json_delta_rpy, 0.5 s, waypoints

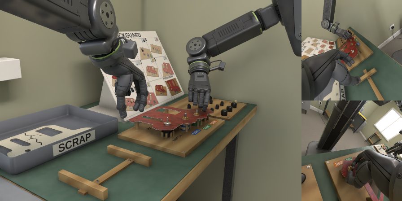R 464 -123 28, -5 5 -100, -76 65 7, 5, tips 15 27 90, 15 53 91, 5 36 60, -8 33 54, -18 33 49. L 384 178 108, 0 0 -100, -38 92 0, 40, tips 13 -13 104, 20 -66 105, 6 -65 105, -8 -34 56, -18 -33 50. Base. Camera -68 461 273, 78 -57 -26, -59 -81 1

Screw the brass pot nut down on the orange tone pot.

{"right": {"position": {"x": 0.7, "y": 0.7, "z": 2.5}, "rotation": {"roll": -0.3, "pitch": 0.3, "yaw": -28.2}, "grip": 0.00, "thumb": {"thumb_x": 1.0, "thumb_y": 9.9, "thumb_z": -4.0}, "index": {"index_x": 0.9, "index_y": -8.5, "index_z": -3.4}, "middle": {"middle_x": 0.0, "middle_y": 0.1, "middle_z": -3.5}, "ring": {"ring_x": 0.0, "ring_y": 0.3, "ring_z": -1.6}, "little": {"little_x": 1.0, "little_y": -0.1, "little_z": -1.6}}, "left": {"position": {"x": -0.4, "y": 0.0, "z": 0.0}, "rotation": {"roll": -0.1, "pitch": 0.0, "yaw": 0.0}, "thumb": {"thumb_x": 0.2, "thumb_y": 0.3, "thumb_z": 0.0}, "index": {"index_x": 0.0, "index_y": 0.6, "index_z": 0.0}, "middle": {"middle_x": -0.5, "middle_y": -0.8, "middle_z": 0.0}, "ring": {"ring_x": -0.8, "ring_y": 0.0, "ring_z": 0.3}, "little": {"little_x": 0.2, "little_y": 0.0, "little_z": 0.0}}}
